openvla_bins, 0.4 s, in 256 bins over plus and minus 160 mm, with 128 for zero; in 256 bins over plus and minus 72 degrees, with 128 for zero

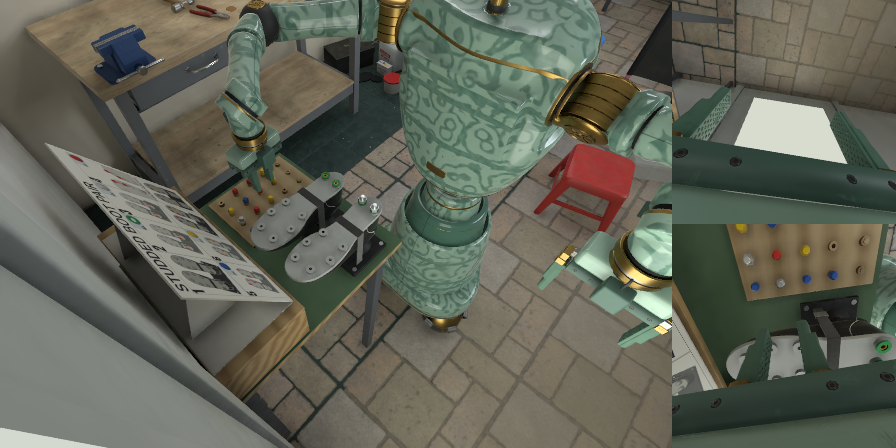R -166 -98 867, 3 57 82, 62 -65 44, 29. L 356 120 545, 2 58 82, 69 58 -43, 110. Base. Camera 830, -2 -58 -82

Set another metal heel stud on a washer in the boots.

85 156 177 128 116 112 68 128 128 128 128 128 128 255 128 128 128
